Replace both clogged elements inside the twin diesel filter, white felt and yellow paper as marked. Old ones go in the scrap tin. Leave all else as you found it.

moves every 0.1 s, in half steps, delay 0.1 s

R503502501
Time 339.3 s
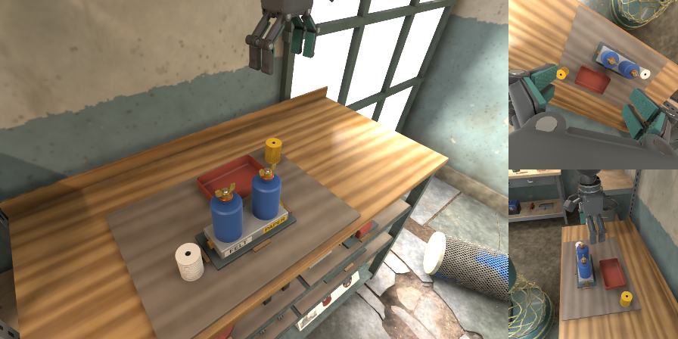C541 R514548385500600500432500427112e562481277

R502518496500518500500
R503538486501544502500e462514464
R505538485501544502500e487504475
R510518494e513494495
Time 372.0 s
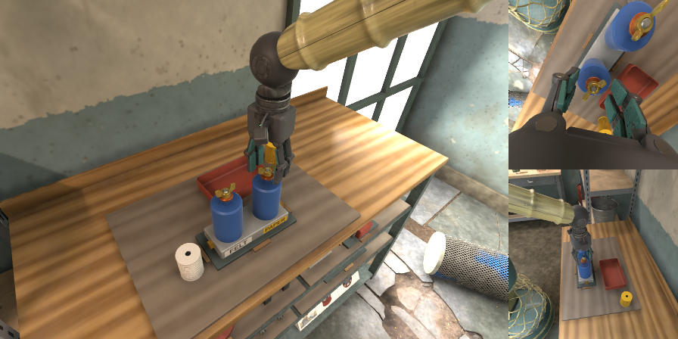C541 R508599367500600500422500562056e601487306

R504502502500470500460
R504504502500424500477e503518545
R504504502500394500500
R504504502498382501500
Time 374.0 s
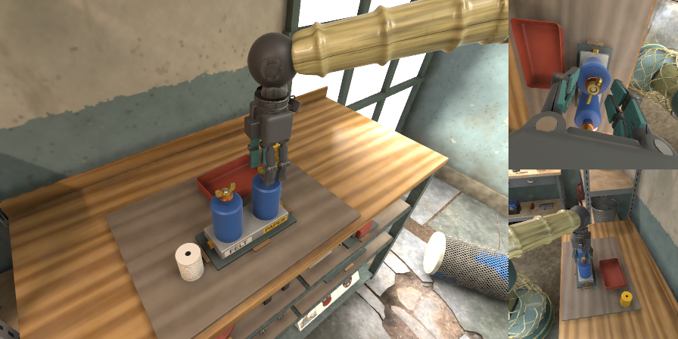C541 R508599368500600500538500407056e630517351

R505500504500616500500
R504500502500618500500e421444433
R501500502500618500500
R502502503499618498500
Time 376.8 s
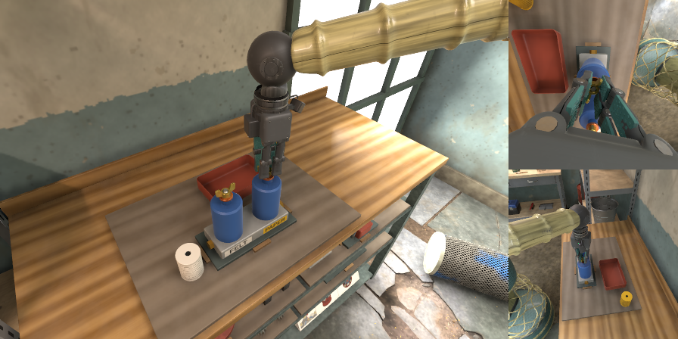C541 R508598368501600501544500410016e631518352

R503506501498478501500
hold
R503506501500500500500
hold
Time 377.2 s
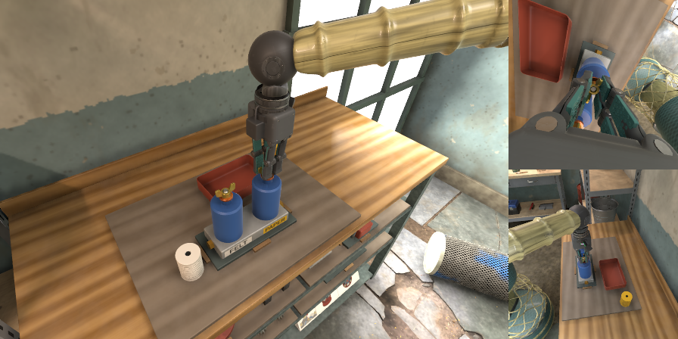C541 R508598368500600500565500424016e632521355

R501506502500500500540
R501506502500516500500e448492494
R503506501500540500500
R503504501500568500500
R502500499499594498500e433450454
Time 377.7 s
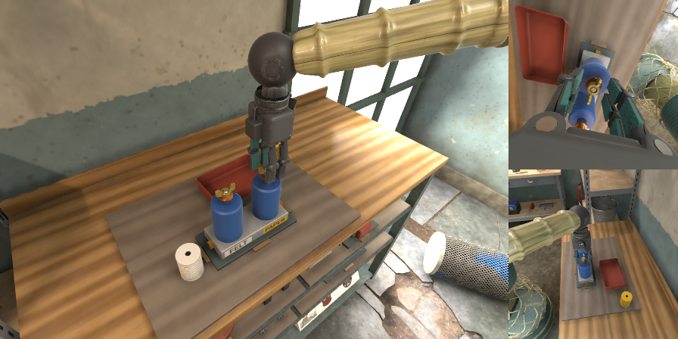C541 R508598368500600500554500416054e632520354

R502500499499610498500
R502502503500616500500e426442437
R502500503502618499500
R504500502501618497500e416444429
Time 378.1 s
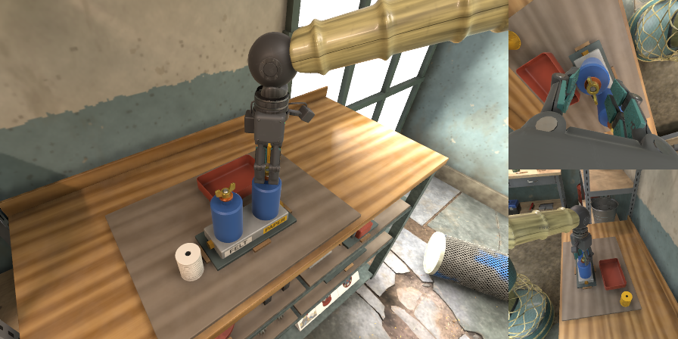C541 R508598368500600500479500402056e627509344

R503500501500618500500
R504502502500618500500e412450422
R504500502500618500500
R501500502502618499500e401458415
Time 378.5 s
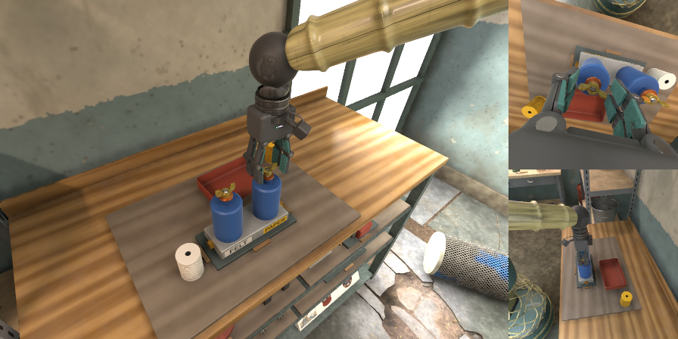C541 R508598367500600500411500455056e619498330

R501500502501616497500
R504502502499616498500
R504502502500606500500
R503500501500586500500e409490429
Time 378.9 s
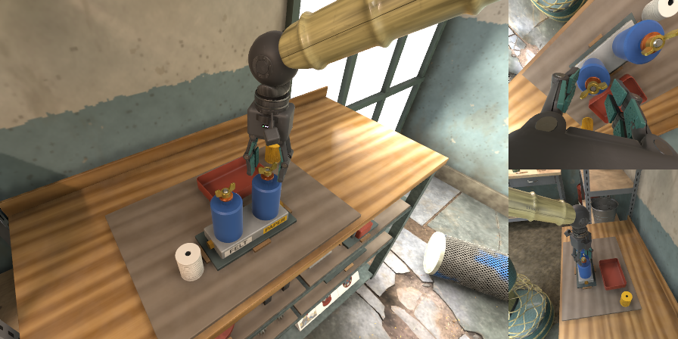C541 R508598367500600500409500540056e606489313

R501500502500544500460
R503502505500490500460
R505502504500442500460
R504504502500406500467e515524556
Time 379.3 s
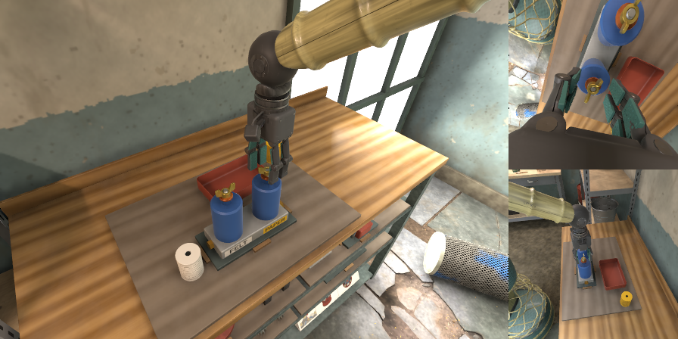C541 R508598367500600500427500568042e600487306

R503504501500386500500
R503504501498380501500
R503506501498380501500e516544574
R503506501498380501500
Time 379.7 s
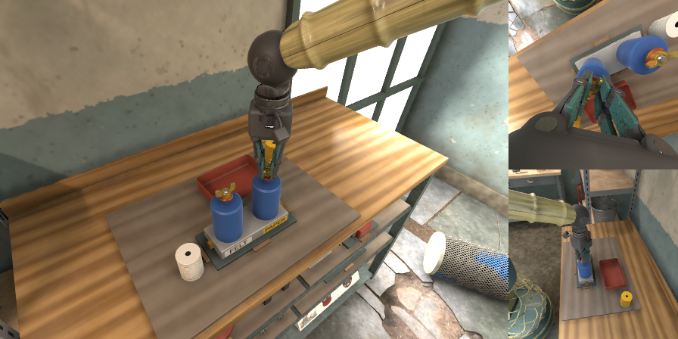C541 R508598367501600500400501497016e612492321

R503506501497382502500
R503506501497382502500e499556568
R503506501498380501500
R503508501497380502500e488560563
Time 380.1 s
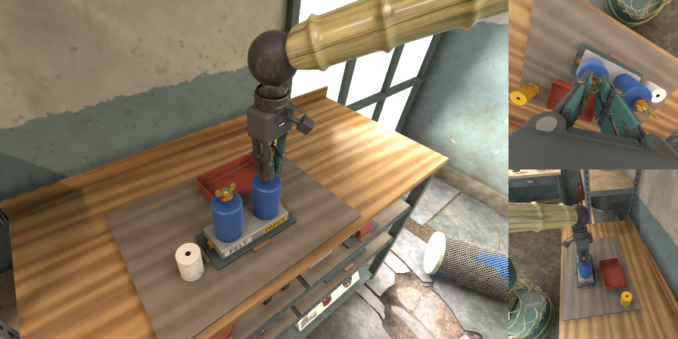C541 R508598368501600501439501421015e623503337

R503508501497382502500e483560561
R501508502497384502500e477558555
R501508502498394501500e470550543
R501508502498412501500e464540533
